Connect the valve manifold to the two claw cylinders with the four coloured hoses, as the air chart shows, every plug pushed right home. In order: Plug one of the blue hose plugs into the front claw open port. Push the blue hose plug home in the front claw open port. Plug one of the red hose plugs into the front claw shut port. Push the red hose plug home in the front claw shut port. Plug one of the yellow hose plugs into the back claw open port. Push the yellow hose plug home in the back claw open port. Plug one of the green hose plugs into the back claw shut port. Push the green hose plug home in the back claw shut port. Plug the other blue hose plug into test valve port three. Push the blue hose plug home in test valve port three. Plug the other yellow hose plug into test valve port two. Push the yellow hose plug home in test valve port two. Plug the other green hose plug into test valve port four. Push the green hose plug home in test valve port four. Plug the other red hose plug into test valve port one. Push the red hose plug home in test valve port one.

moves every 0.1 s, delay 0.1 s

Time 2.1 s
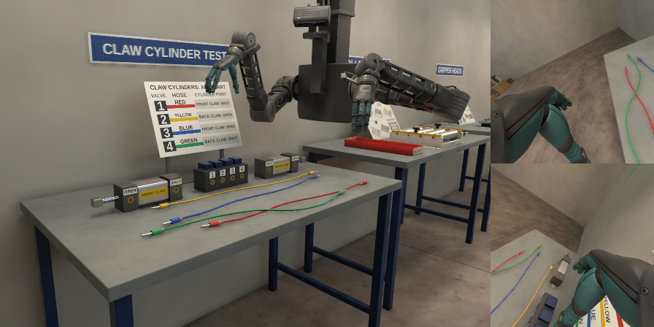C512 R480508609500600493424495435096t515488623i521606624m504606625r487607622e520534678 L590536551495600498531504595096t515512623i521394624m504394625r487393622e685520591

hold
Lm500502500
Li498500500m500519499r500511501
Li496500500m500544485r500542494
Li495500500m502555462r502563467
Lm502541456r503551448
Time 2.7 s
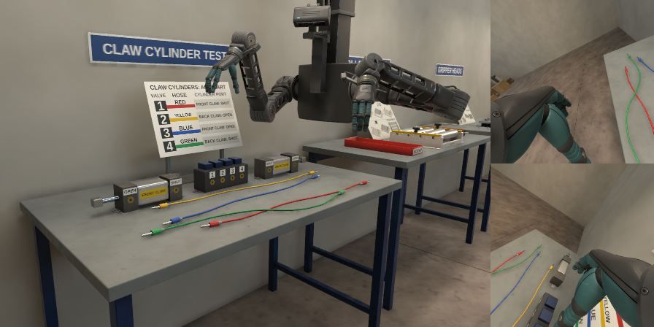C512 R480508609499600493424495435096t515488623i521606624m504606625r487607622e520534678 L590536551495600498531504595081t515512623i517394624m504439609r488437613e685520591

Li498500500m502517469r503523456
hold
Lm500501494r500500492
Lm500500496
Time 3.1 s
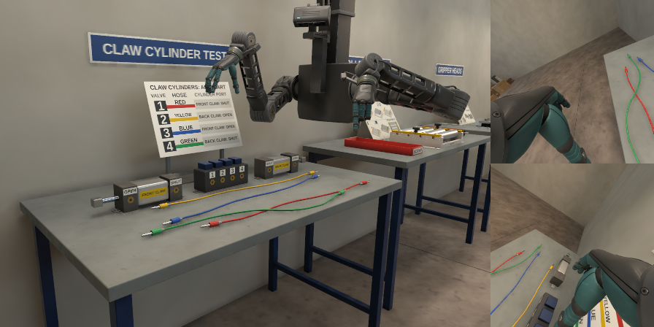C512 R480508609499600493424495435096t515488623i521606624m504606625r487607622e520534678 L590536551495600498531504595072t515512623i516395624m506456578r490460570e685520591

R500499500 L500499500
R500495500e500495500 L500495500e500495500
R500490500e500490500 L500490500e500490500
R500486500e500486500 L500486500e500486500
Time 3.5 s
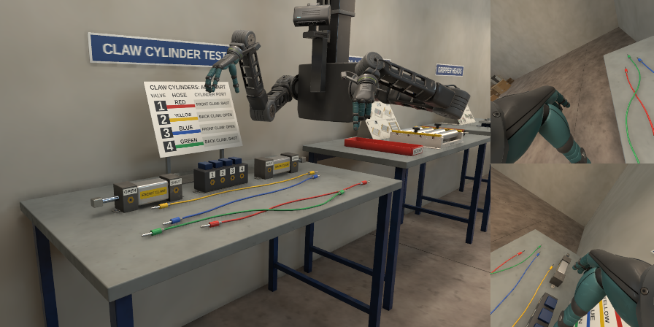C512 R480506609499600493424495435096t515488623i521606624m504606625r487607622e520532678 L590534551495600498531504595072t515512623i515395624m506456575r490460567e685518591

R500483500e500483500 L500483500e500483500
R500478500e500478500 L500478500e500478500
R500474500e499475499 L500474500e500474499
R500476500e499477499 L500476500e500476499
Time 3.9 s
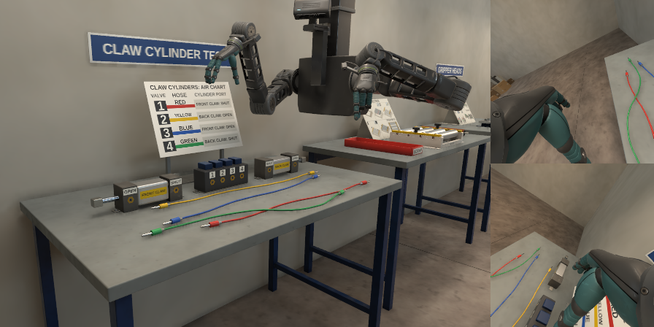C512 R480497609499600493424495435096t515488623i521606624m504606625r487607622e519523678 L590525551495600498531504595072t515512623i515395624m506456575r490460567e685509591

R500480500e500480500 L500480500e500480500
R500481500e501480500 L500481500e500481500
R500480500e500479500 L500480500e500480500
R500479500e500479500 L500479500e500479500
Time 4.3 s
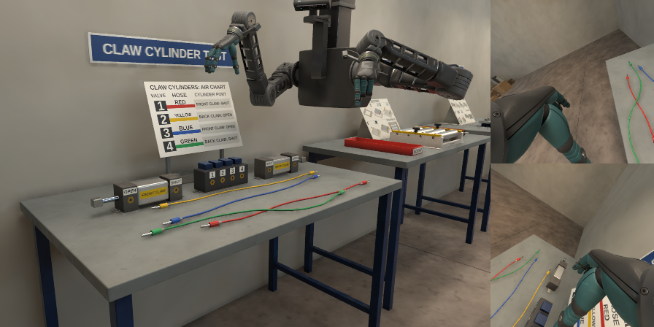C512 R480489609500600493424495435096t515488623i521606624m504606625r487607622e519516678 L590517551495600498531504595072t515512623i515395624m506456575r490460567e685502591

R500478500e500478500 L500478500e500478500
R500477500e500477500 L500478500e500477500
R500477500e500477500 L500478500e500477500
R500478500e500478500 L500477500e500478500
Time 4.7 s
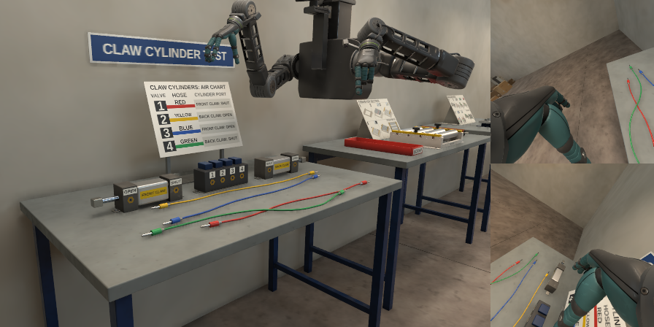C512 R480479609500600493424495435096t515488623i521606624m504606625r487607622e519506678 L590508551495600498531504595072t515512623i515395624m506456575r490460567e686492591

R500479500e500479500 L500479500e500479500
R500479500e500479500 L500479500e500479500
R500478500e500478500 L500478500e500478500
R500478500e500478500 L500478500e500478500
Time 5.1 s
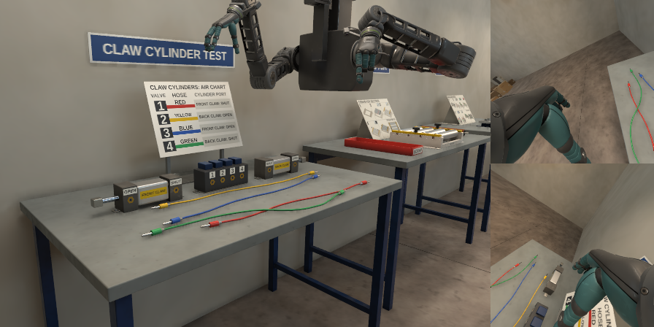C512 R480470609500600493424495435096t515488623i521606624m504606625r487607622e519497678 L590498551495600498531504595072t515512623i515395624m506456575r490460567e686483591

R500478499e500478500 L500479500e500478500
R500479500e500479500 L500479500e500479500
R500480500e500480500 L500479500e500480500
R500481500e500481500 L500480500e500481500
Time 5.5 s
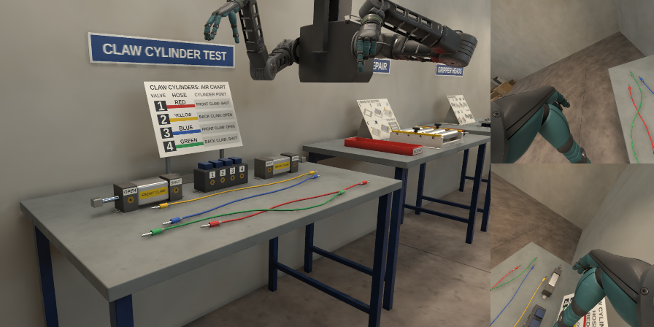C512 R480461609499600493424495435096t515488623i521606624m504606625r487607622e519487678 L590489551495600498531504595072t515512623i515395624m506456575r490460567e686473591

R500481500e500481500 L500482500e500481500
R500481500e500481500 L500482500e500481500
R500481500e500481500 L500480500e500480500
R500481500e500481500 L500480500e499481500
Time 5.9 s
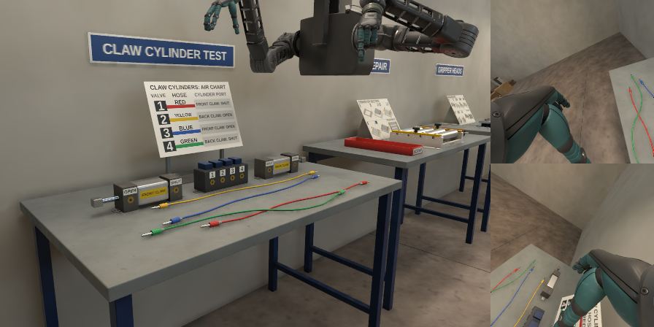C512 R480451609500600493424495435096t515488623i521606624m504606625r487607622e519477678 L590479551495600498531504595072t515512623i515395624m506456575r490460567e686463591

R500481500e500481500 L500482500e500482500
R500484500e500483501 L500484500e500484500
R500488500e501487502 L500488500e500487501
R500492500 L500493500e500492501
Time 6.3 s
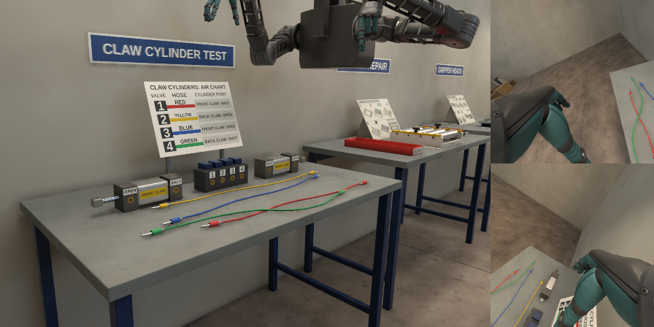C512 R480445609499600493424495435096t515488623i521606624m504606625r487607622e519471678 L590473551495600498531504595072t515512623i515395624m506456575r490460567e686457591

L500497500e500497500
Le498500499
hold
R500499500
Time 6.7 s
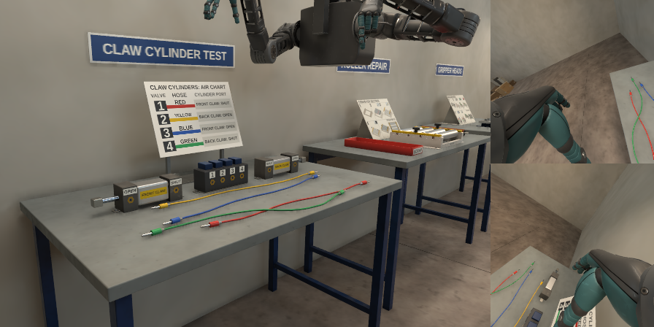C512 R480444609499600493424495435096t515488623i521606624m504606625r487607622e520469678 L590472551495600498531504595072t515512623i515395624m506456575r490460567e685456591

L500500500
hold
R500497499499500501500
R499492498498501504500
R497485496497501507500e491495503
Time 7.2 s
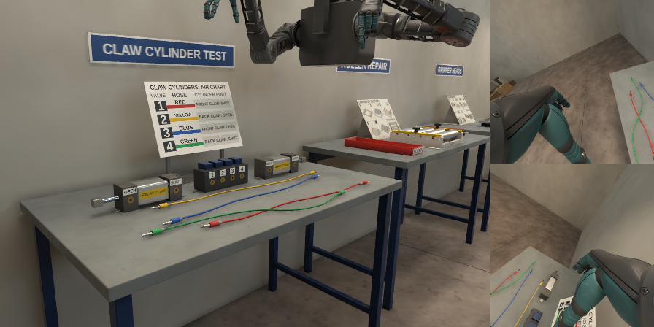C512 R480443608498600492424493436096t515488623i521606624m504606625r487607622e519469678 L590472551495600498531504595072t515512623i515395624m506456575r490460567e685456591

R496478494495501511500e485493505
R496472493494501514500e482491507
R498468491492501516500e480489508
R499466489491500518500e477487510
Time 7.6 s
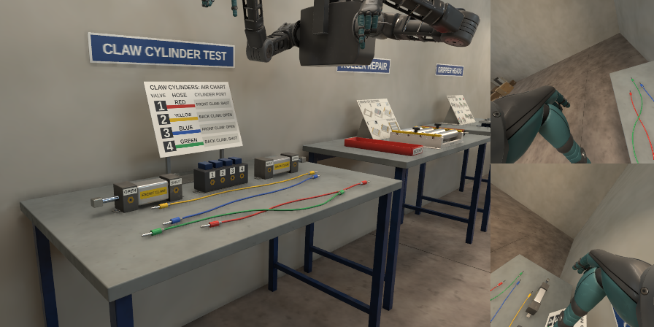C512 R478435606484598486425478438096t515488623i521606624m504606625r487607622e514466680 L590472551495600498531504595072t515512623i515395624m506456575r490460567e685456591

R501466488491499520500e474485513
R504468487492498521500e474484515
R505473486492496522500e473483517
R505480485493495521500e471481521
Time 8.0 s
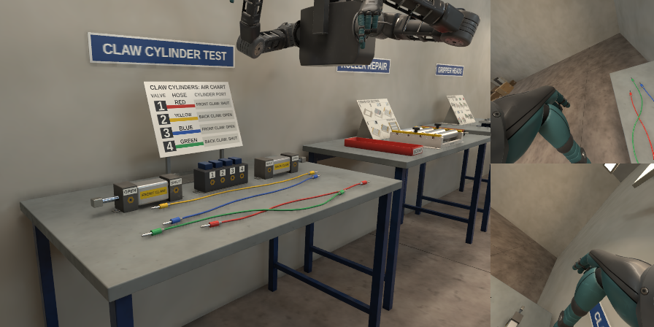C512 R477420600457586474436450441096t515488623i521606624m504606625r487607622e504460685 L590472551495600498531504595072t515512623i515395624m506456575r490460567e685456591

R504488486495494519500e471480524
R501497487497494517500e473478525
R497507489498494515500e475479526
R491515491500493512500e476478528
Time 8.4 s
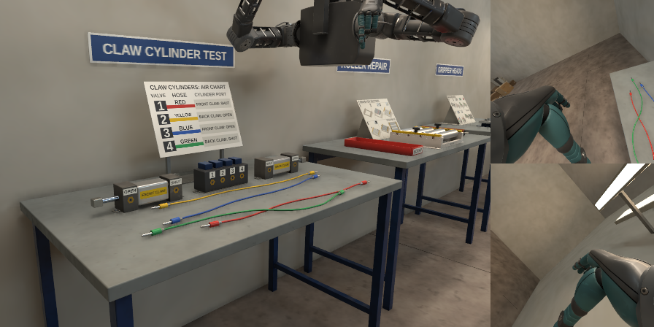C512 R478414594436568465458431441096t515488623i521606624m504606625r487607622e492451694 L590472551495600498531504595072t515512623i515395624m506456575r490460567e685456591

R486522495502493509500e477481531
R481526499503494507500e481481530
R478529503504495504500e484483528
R476530506504497502500e487486526
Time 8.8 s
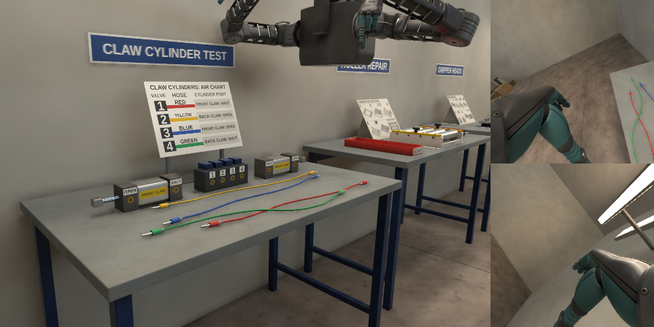C512 R472422591429558460475427437096t515488623i521606624m504606625r487607622e483442707 L590472551495600498531504595072t515512623i515395624m506456575r490460567e685456591

R476528509504498500500e489487525
R500499500500500500500
hold
hold
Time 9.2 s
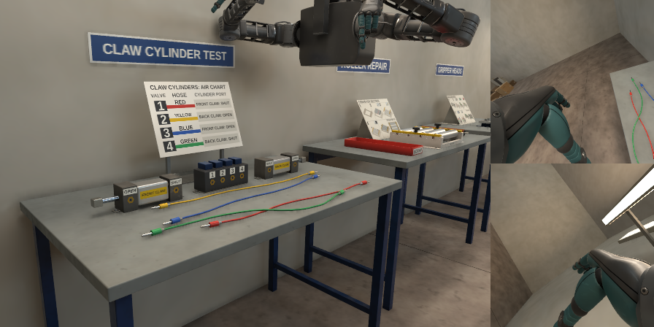C512 R467428592429559460477428434096t515488623i521606624m504606625r487607622e480440712 L590472551495600498531504595072t515512623i515395624m506456575r490460567e685456591

hold
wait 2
Re501510497
Re503524493 Le500501500
Re506534490
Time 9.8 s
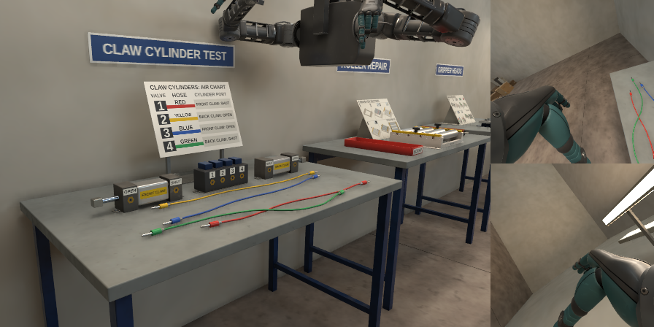C512 R467428593429559461477428434096t515488623i521606624m504606625r487607622e481445711 L590472551495600498531504595072t515512623i515395624m506456575r490460567e685456591

Re509536488 L500500500
Re512536487
Re514534487
Re517533486
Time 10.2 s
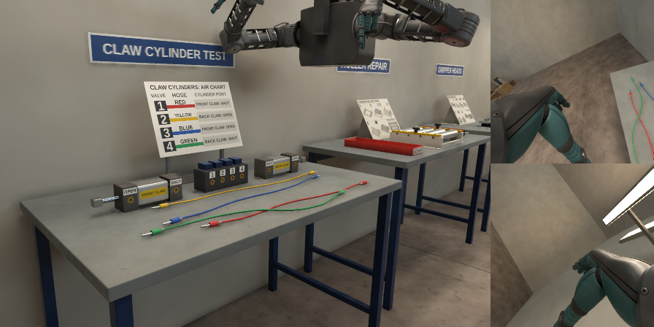C512 R467428592429559460477428434096t515488623i521606624m504606625r487607622e485460705 L590472551495600498531504595072t515512623i515395624m506456575r490460567e685456591

R500500501e520532485
Re523531484
R499500500e524527484
R499500500e516516489
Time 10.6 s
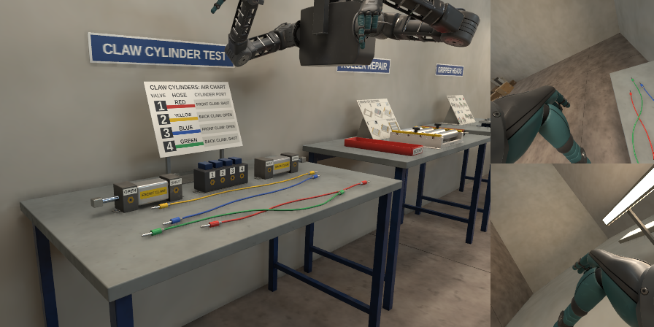C512 R468428593429559460478428434096t515488623i521606624m504606625r487607622e492470701 L590472551495600498531504595072t515512623i515395624m506456575r490460567e685456591

R500500500500501500500
R500500500
hold
hold
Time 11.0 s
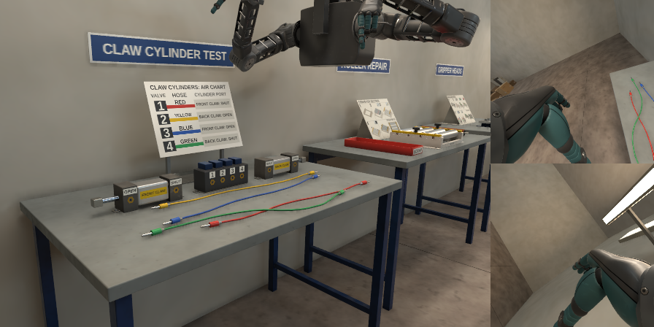C512 R467428592429559461477428434096t515488623i521606624m504606625r487607622e496474698 L590472551495600498531504595072t515512623i515395624m506456575r490460567e685456591

R507507502501496493500e493497507
R513515503502492486500e487493512
R516519504503491484500e486494514
R516520504503491484500e488496513
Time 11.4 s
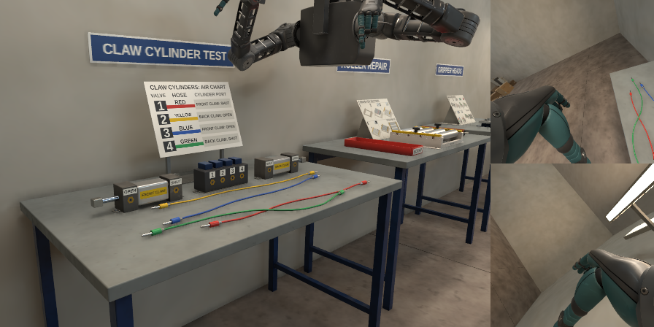C512 R470432593438566458474432432096t515488623i521606624m504606625r487607622e494473700 L590472551495600498531504595072t515512623i515395624m506456575r490460567e685456591

R517519505503490484500e490498512
R517518506503490485500e495504510
R518518506502491485500e500510507
R518518506502491485500
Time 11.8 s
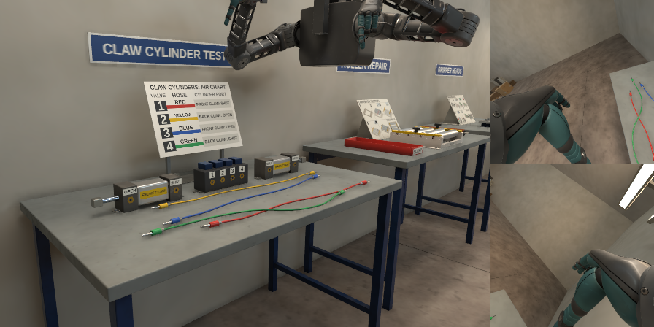C512 R480442595463581454469442424096t515488623i521606624m504606625r487607622e490474706 L590472551495600498531504595072t515512623i515395624m506456575r490460567e685456591

R518519506502491486500
R518519507501491487500
R520518507501491487500
R520518508501491487500
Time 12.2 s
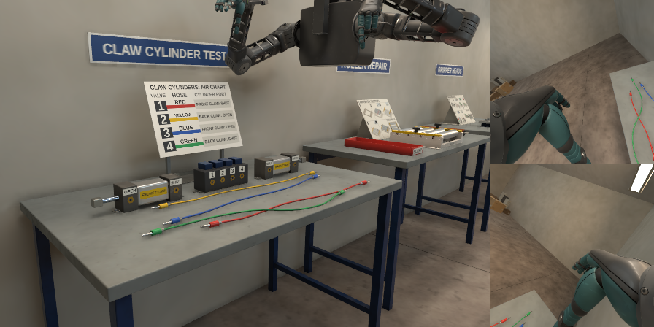C512 R487449597484586452468449420096t515488623i521606624m504606625r487607622e491479708 L590472551495600498531504595072t515512623i515395624m506456575r490460567e685456591

R520518508500491488500
R520518509500491488500
R521518510500491488500
R522518510499492489500
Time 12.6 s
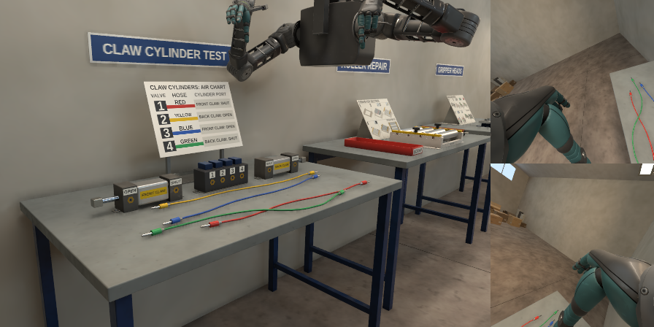C512 R497457601507587452471455415096t515488623i521606624m504606625r487607622e493486712 L590472551495600498531504595072t515512623i515395624m506456575r490460567e685456591

R523518510499492489500
R523517510499491489500
R523517511499491490500
R524517512498492491500
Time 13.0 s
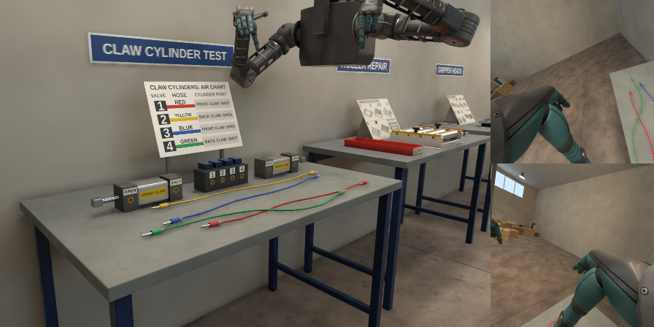C512 R508464605527584452475458413096t515488623i521606624m504606625r487607622e497494717 L590472551495600498531504595072t515512623i515395624m506456575r490460567e685456591

R525517512498492491500
R525517512497492490500
R525516513497492491500
R526516514497493491500
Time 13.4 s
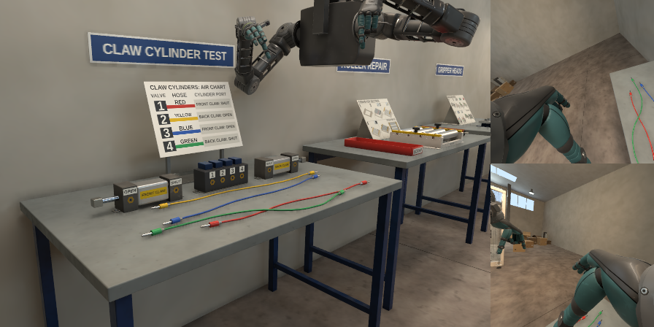C512 R521472611545576454480458411096t515488623i521606624m504606625r487607622e504505726 L590472551495600498531504595072t515512623i515395624m506456575r490460567e685456591

R527516514497493492500
R525515513497493493500
R516510509498495495500
hold
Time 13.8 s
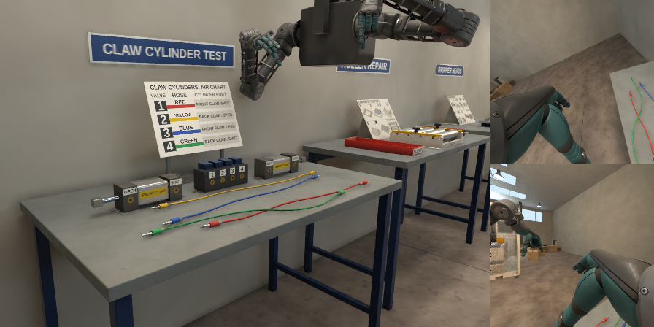C512 R531478616557569456484456411096t515488623i521606624m504606625r487607622e509510731 L590472551495600498531504595072t515512623i515395624m506456575r490460567e685456591

hold
hold
hold
Re512506495
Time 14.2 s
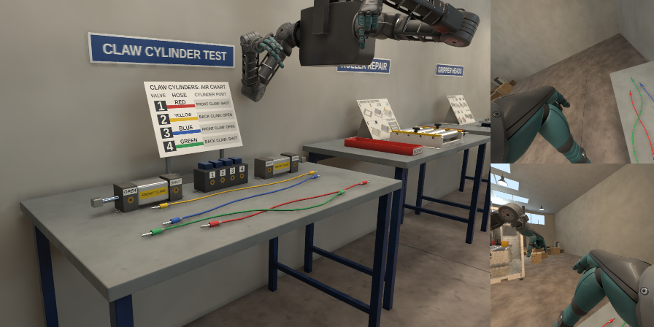C512 R532479617559568456485456411096t515488623i521606624m504606625r487607622e509511732 L590472551495600498531504595072t515512623i515395624m506456575r490460567e685456591

Re524511489
Re529513487
Re529511486
Re526508487
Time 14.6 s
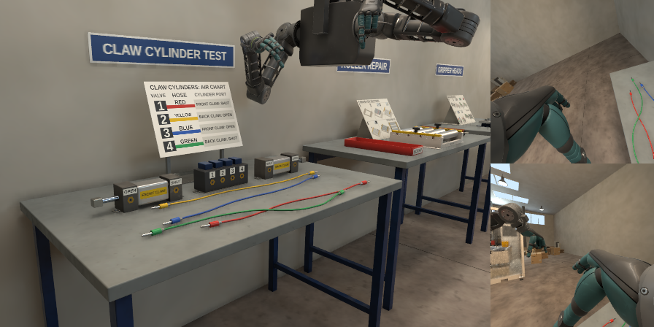C512 R533479617559568456485456411096t515488623i521606624m504606625r487607622e518515729 L590472551495600498531504595072t515512623i515395624m506456575r490460567e685456591

hold
hold
R499500500
hold
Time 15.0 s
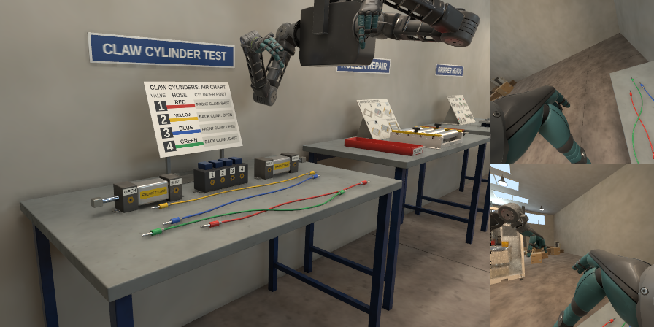C512 R533479617559568456485456411096t515488623i521606624m504606625r487607622e524517725 L590472551495600498531504595072t515512623i515395624m506456575r490460567e685456591

hold
R512506507498498497500e498504515
R524513513496495494500e495506530
R530516517495493493500e493505536
